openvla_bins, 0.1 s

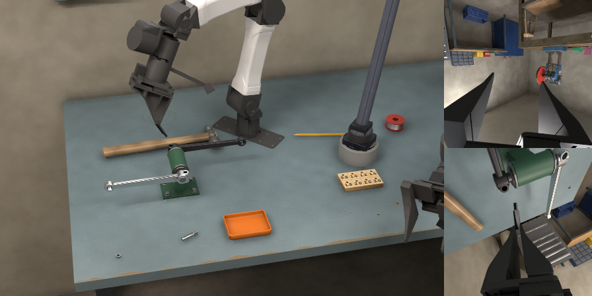R -153 -69 1761, -36 91 20, 23 29 -93, 8. L 413 192 1486, -52 72 -47, 79 19 -59, 75. Camera 1128, 0 -82 -58

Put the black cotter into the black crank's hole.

132 125 127 132 104 139 0 128 128 128 128 128 128 255
